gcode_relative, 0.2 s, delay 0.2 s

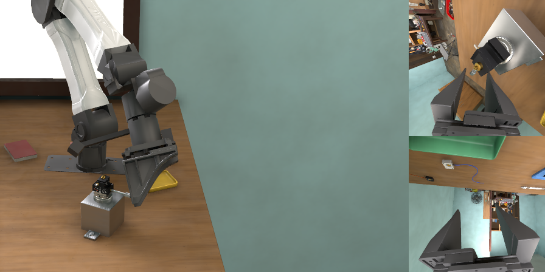R 296 -319 140, 77 18 -62, -38 90 -20, 75. L 299 410 73, 61 27 -74, -77 3 -63, 45. Camera 1346 465 758, -89 5 -46, 2 100 7

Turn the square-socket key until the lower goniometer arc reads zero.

T2 G91 G1 X-1.6 Y8.6 Z-1.6 A3.2 B7.8 C9.1 S44.6
